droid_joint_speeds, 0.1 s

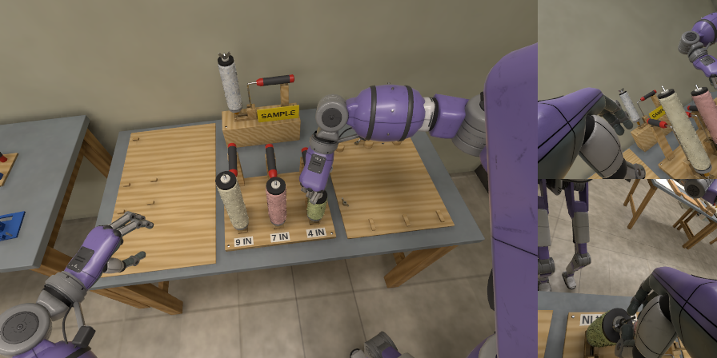R joints 108 33 -90 83 112 -79 -77, 492 -90 212, 10 -15 -98, -54 82 -18, 6, tips 17 31 106, 18 62 108, 7 43 74, -10 40 66. L joints 54 55 -5 78 115 -71 -53, 550 334 312, 27 -53 -81, -58 58 -57, 51, tips 15 -14 124, 24 -80 125, 6 -79 125, -10 -40 66. Torso joints 449. Base. Camera 212 189 861, 49 -24 -84, -51 -86 -6

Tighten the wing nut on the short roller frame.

[0.03, -0.39, -0.13, -0.38, -0.06, -0.67, -1.47, 0.94, 0.000, 0.000, 0.000, 0.000, 0.000, 0.000, 0.000, 0.000, 0.000, 0.000, 0.000, 0.000, 0.01, 0.02, 0.01, 0.04, 0.00, 0.01, 0.03, 0.47, 0.000, 0.000, 0.000, 0.000, 0.000, 0.000, 0.000, 0.000, 0.000, 0.000, 0.000, 0.000, -0.008, 0.000, 0.000, 0.00]
